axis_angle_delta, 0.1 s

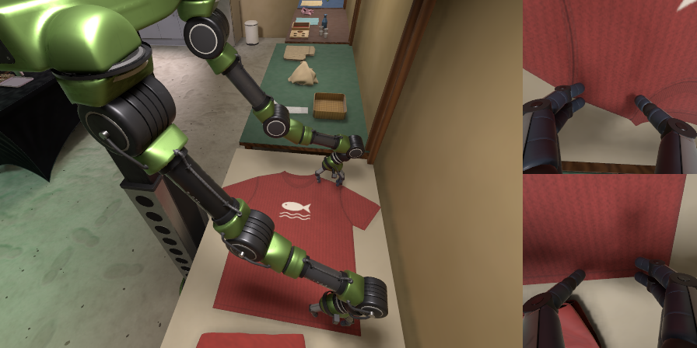R 532 -315 842, 0 0 -100, 100 -1 0, 70, tips 0 -44 145, 12 43 146, -12 43 146. L 536 275 843, 0 0 -100, -100 1 0, 70, tips 0 44 146, 12 -43 147, -12 -43 147. Base. Camera 395 -566 1748, -15 68 -72, 98 17 -5

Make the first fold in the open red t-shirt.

right position: 0.0 0.1 -0.4; gripper: 7.0; thumb: 0.0 0.0 0.0; index: 0.0 0.0 0.0; middle: 0.0 0.0 0.0
left position: 0.0 0.1 -0.4; gripper: 7.0; thumb: 0.0 0.0 -0.1; index: 0.0 0.0 0.0; middle: 0.0 0.0 0.0
base: 0.0 0.0 0.0
